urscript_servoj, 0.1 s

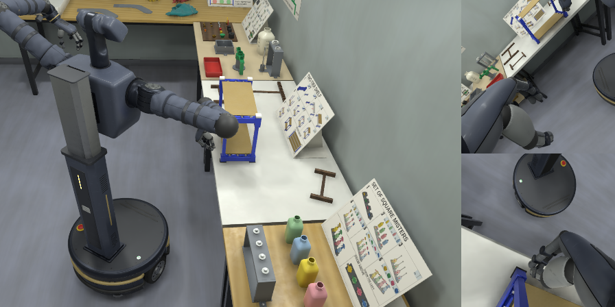R joints 77 92 -102 138 70 -75 -68, 286 -393 84, 26 -57 -78, -36 70 -62, 0, tips 15 41 124, 24 50 126, 7 50 125, -10 41 60, -22 40 55. L joints 22 130 -37 102 -16 72 90, 331 471 339, 0 0 -100, -42 91 0, 60, tips 15 -9 125, 24 -84 126, 6 -84 126, -10 -40 66, -21 -39 60. Torso joints 652. Base. Camera -983 -1047 1222, 71 31 -63, 46 -89 8
servoj([1.3424, 1.6114, -1.7757, 2.4033, 1.2300, -1.3097, -1.1801]) # right
rq_move(255) # right
set_thumb([0.015, 0.041, 0.124]) # right
set_index([0.024, 0.050, 0.126]) # right
set_middle([0.007, 0.050, 0.125]) # right
set_ring([-0.010, 0.041, 0.060]) # right
set_little([-0.022, 0.040, 0.055]) # right
servoj([0.3809, 2.2739, -0.6406, 1.7722, -0.2844, 1.2550, 1.5790]) # left
rq_move(96) # left
set_thumb([0.015, -0.009, 0.125]) # left
set_index([0.024, -0.084, 0.126]) # left
set_middle([0.006, -0.084, 0.126]) # left
set_ring([-0.010, -0.040, 0.066]) # left
set_little([-0.021, -0.039, 0.060]) # left
set_torso([0.652])
set_base([0.000, 0.000, 0.0000])

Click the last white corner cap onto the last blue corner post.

servoj([1.2666, 1.5892, -1.8309, 2.3895, 1.0521, -1.2286, -1.1871]) # right
set_thumb([0.015, 0.045, 0.123]) # right
set_index([0.023, 0.049, 0.124]) # right
set_middle([0.007, 0.049, 0.125]) # right
set_little([-0.021, 0.040, 0.054]) # right
set_middle([0.006, -0.085, 0.126]) # left
set_little([-0.021, -0.039, 0.059]) # left
set_base([0.000, 0.000, -0.0001])
